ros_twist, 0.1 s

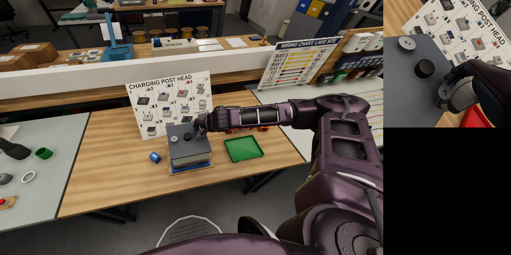R 465 -133 157, 0 -2 -100, 96 28 -1, 23, tips 12 20 104, 20 55 105, 5 56 105, -8 36 47, -18 35 43. Base. Head -13 52. Camera 125 -19 649, 61 -13 -78, -22 -98 0

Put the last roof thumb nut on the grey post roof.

twist: {linear: {x: -0.002, y: 0.004, z: -0.001}, angular: {x: 0.03, y: 0.02, z: -1.65}}
gripper: {position: 0.009}
thumb: {thumb_x: 0.000, thumb_y: 0.000, thumb_z: 0.000}
index: {index_x: 0.000, index_y: 0.000, index_z: 0.000}
middle: {middle_x: 0.000, middle_y: 0.000, middle_z: 0.000}
ring: {ring_x: 0.000, ring_y: 0.000, ring_z: 0.000}
little: {little_x: 0.000, little_y: 0.000, little_z: 0.000}
cmd_vel: {linear: {x: 0.000, y: 0.000}, angular: {z: 0.00}}
head: {pan: 0.00, tilt: 0.00}
